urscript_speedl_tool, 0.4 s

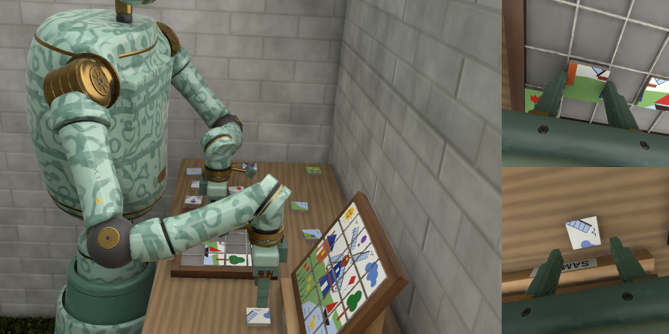R 55 654 868, 0 100 0, -5 0 100, 60. L -54 683 1200, 0 100 0, 3 0 -100, 47. Base. Camera 1504, 2 40 91, 100 -5 0

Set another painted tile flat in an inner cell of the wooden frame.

speedl(in_tool([0.000, 0.000, 0.000, 0.00, 0.00, 0.00]), a=5) # right
rq_move(116) # right
speedl(in_tool([-0.001, 0.002, 0.020, 0.00, 0.00, 0.00]), a=5) # left
rq_move(157) # left
set_base([0.000, 0.000, 0.000])
